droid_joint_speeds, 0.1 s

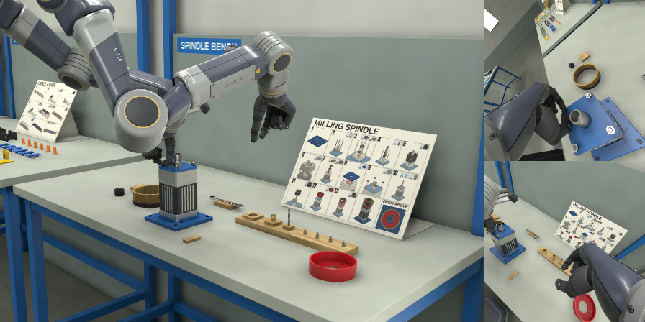R joints 77 40 -55 88 68 -84 -21, 464 -350 1152, -8 33 -94, 96 26 1, 12, tips 15 28 125, 15 66 125, 6 44 74, -10 40 66, -21 39 60. L joints -13 53 -72 45 32 -107 148, 477 33 1008, 0 0 -100, 2 -100 0, 0, tips 18 -35 105, 18 -57 108, 7 -44 70, -10 -40 62, -21 -39 56. Torso joints 843. Base. Camera -478 -1222 1382, 70 68 -22, 70 -71 1

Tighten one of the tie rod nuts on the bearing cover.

[-0.01, 0.00, 0.00, -0.01, 0.00, 0.01, 0.00, 0.88, 0.000, 0.000, 0.000, 0.000, 0.000, 0.000, 0.000, 0.000, 0.000, 0.000, 0.000, 0.000, 0.000, 0.000, 0.000, 0.68, -0.13, -0.78, 1.04, -0.54, 0.47, -1.14, 1.00, -0.002, -0.009, -0.011, 0.008, 0.017, -0.016, 0.000, -0.001, -0.016, 0.000, -0.010, -0.015, 0.000, 0.000, 0.000, 0.000, 0.000, 0.000, 0.00]
